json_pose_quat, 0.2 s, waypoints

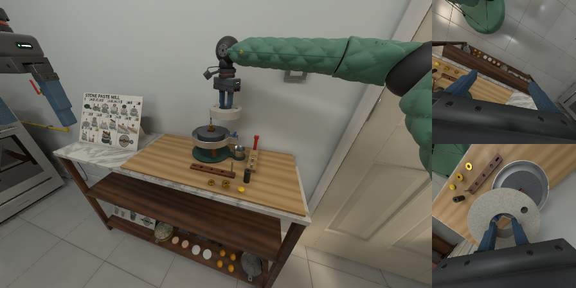R 773 5 261, 0 0 -100, 71 71 0, 32. L 376 347 354, 0 0 -100, 0 100 0, 110. Camera 151 9 446, 86 5 -51, 6 -100 0
{"right": {"position": [0.773, 0.005, 0.261], "rotation": [0.000, -0.382, -0.924, 0.000], "gripper": 0.032}, "left": {"position": [0.376, 0.347, 0.354], "rotation": [0.001, 0.000, -1.000, 0.000], "gripper": 0.110}}

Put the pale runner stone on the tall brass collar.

{"right": {"position": [0.789, 0.067, 0.261], "rotation": [-0.001, -0.377, -0.926, 0.001], "gripper": 0.045}, "left": {"position": [0.376, 0.346, 0.354], "rotation": [0.000, 0.000, -1.000, 0.000]}}
